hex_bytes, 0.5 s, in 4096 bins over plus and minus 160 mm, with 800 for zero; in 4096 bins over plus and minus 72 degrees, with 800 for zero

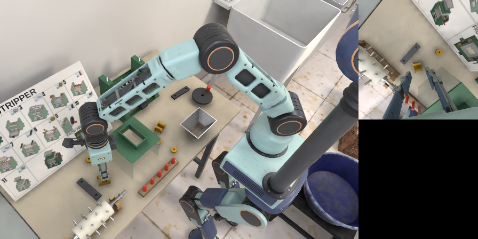R -139 896 440, 1 100 0, -36 0 93, 45. Base. Camera 1749, 11 80 60, 99 -13 0

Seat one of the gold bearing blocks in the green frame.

8187E48928068057FDABA800800800
